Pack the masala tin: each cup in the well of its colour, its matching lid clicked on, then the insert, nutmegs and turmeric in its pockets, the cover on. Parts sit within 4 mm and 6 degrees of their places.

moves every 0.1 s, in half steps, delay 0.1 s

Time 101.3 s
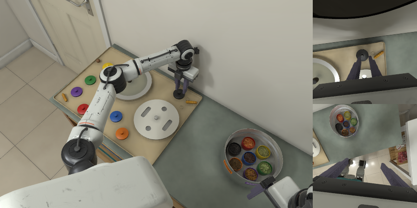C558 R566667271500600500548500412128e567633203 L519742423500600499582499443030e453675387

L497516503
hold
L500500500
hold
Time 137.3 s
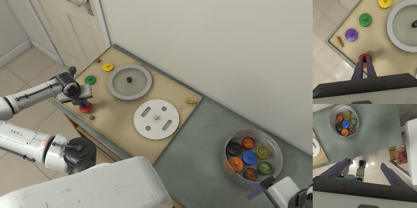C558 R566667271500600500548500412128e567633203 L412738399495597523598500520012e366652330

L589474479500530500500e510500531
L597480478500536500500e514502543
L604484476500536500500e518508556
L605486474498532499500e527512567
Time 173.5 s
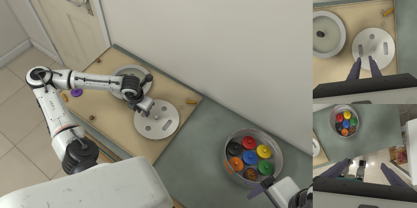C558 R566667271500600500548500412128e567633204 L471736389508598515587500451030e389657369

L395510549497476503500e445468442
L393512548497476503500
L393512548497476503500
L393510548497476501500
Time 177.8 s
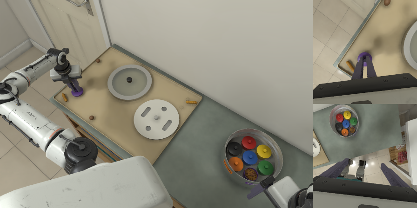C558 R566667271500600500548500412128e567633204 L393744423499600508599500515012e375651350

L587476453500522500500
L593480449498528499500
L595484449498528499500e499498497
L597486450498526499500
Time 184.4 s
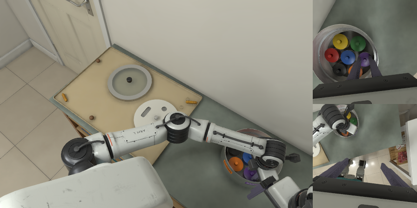C558 R566667271500600500548500412128e567633204 L587741321507600504516502401030e511677340

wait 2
L497478501
L491456507
L471442521
L451442535498498499506
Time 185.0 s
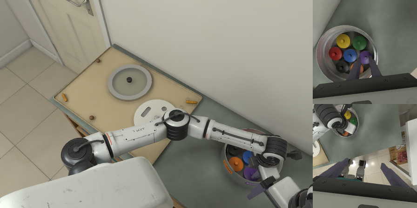C558 R566667270500600500548500412128e567633204 L585733323508600504515503401030e509674345

L442458543498486499500e461488573
L441478540500472500500e457494565
L438492541499466502500
L434498546499464502500
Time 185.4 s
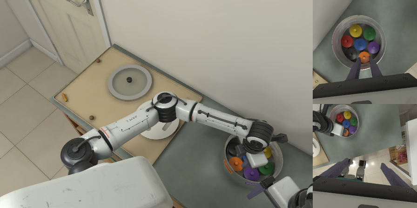C558 R566667270500600500548500412128e567634204 L572727332509600505532502405036e499673360

L428506551499462502500
L423510555498462499500
L417514559498464499500
L414518562499464502500
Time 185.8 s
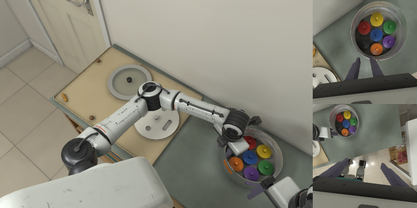C558 R566667271500600500548500412128e567633203 L555728344508599507557501418036e484677374

L412520562499464502500
L412522562500464500500e412508544
L412522562500464500500e407500541
L412520562499464502500
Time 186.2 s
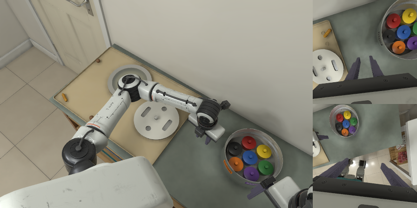C558 R566667271500600500548500412128e567633203 L535733358507599509577500437036e464679384

L412520562499464502500
L414520562500466500500
L412520562500466500500
L412520562502464501500
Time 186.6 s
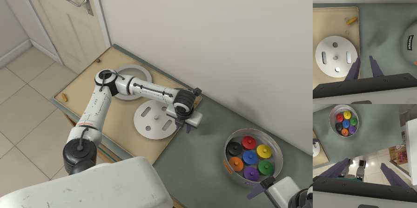C558 R566667271500600500548500412128e567633203 L513738373504599510593500463036e442679388

L414520560502466501500
L417518559500468500500
L426516552500470500500
L437514543500474500500
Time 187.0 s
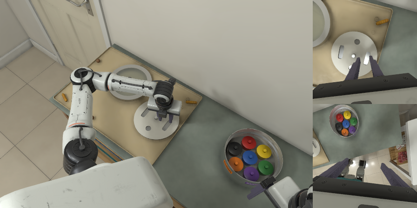C558 R566667271500600500548500412128e567633204 L498741384503599512599499484036e422675386

L457510531499484502500
L472506519499490502500
L486504510502494501500
hold
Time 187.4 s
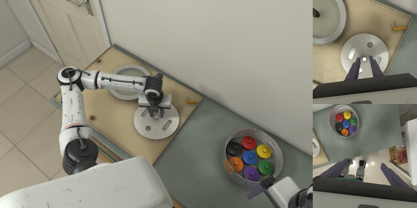C558 R566667271500600500548500412128e567633204 L491743388501599512600500493036e415673384

hold
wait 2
L500502500
L500506500
L500510500
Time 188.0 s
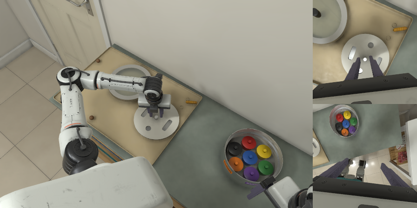C558 R566667271500600500548500412128e567633204 L491744388501599512600500493036e415673385

L500512500
L500512500
L500512500
L500512500
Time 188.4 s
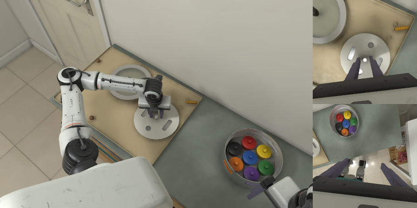C558 R566667271500600500548500412128e567633204 L491746388501599512600500493036e415673385

L500510500
L500510500
L500510500
L500508500
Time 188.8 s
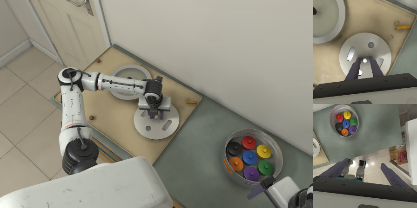C558 R566667271500600500548500412128e567633204 L491748388501599512600500493036e416674385

hold
hold
L500500500500500500464
hold
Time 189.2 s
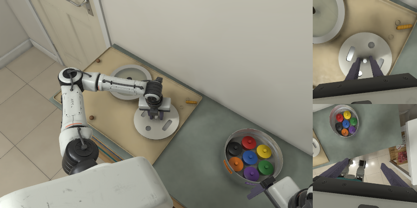C558 R566667271500600500548500412128e567633204 L491749388501599512600500493033e416674385

hold
hold
hold
hold
L502478501
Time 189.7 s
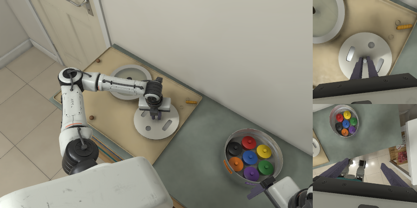C558 R566667271500600500548500412128e567633204 L491749388501599512600500493017e416674385

L505454498
L517428493
L529412489
L547414483500504500500e555496513
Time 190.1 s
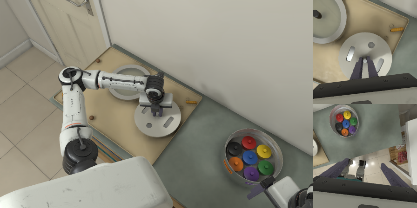C558 R566667271500600500548500412128e567633204 L494735387501599512600500493017e419673386

L559430479500510500500
L557452478500522500500
L549470482500532500500
L549478482500536500500
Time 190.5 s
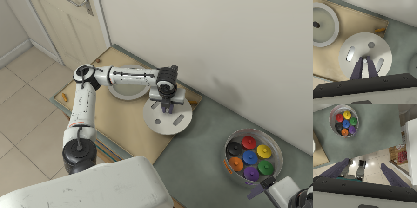C558 R566667271500600500548500412128e567633203 L507723382502599511597501474017e433673388

L554482481500538500500
L559484479501538498500
L561488478501536498500
L565490475501536498500
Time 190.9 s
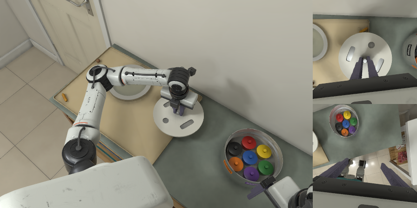C558 R566667271500600500548500412128e567633203 L519721378505599510587500451017e445674388

L569494474500536500500
L574498472500536500500e564496489
L577500470501538498500
L577498470501538498500
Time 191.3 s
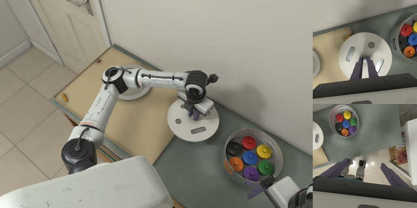C558 R566667271500600500548500412128e567633203 L535720372508599508570500428017e460674385

L577500470501536498500
L577500470501536498500
L577500470501536498500
L577500470501536498500
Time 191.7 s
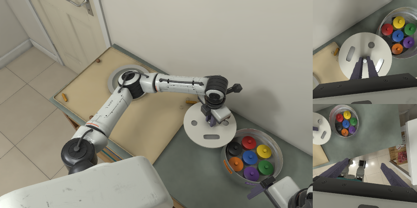C558 R566667271500600500548500412128e567633203 L554721365510599505544500410017e475674380

L577500470501538498500
L577500469501538498500
L577500470501536498500
L577500470501536498500
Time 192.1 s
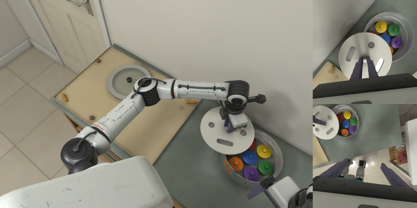C558 R566667271500600500548500412128e567633203 L569721360511599502519500402017e489672370

L574500472501534498500
L565500475501530498500
L554498479501526498500
L537498486501518498500
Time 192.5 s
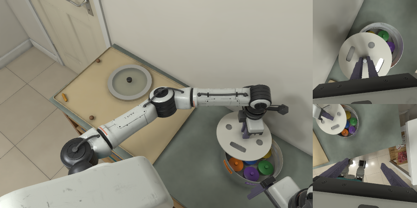C558 R566667271500600500548500412128e567633203 L584722354511599499494499400017e502669357

L522498491501510498500
L511498498
L504498499500502500500
hold
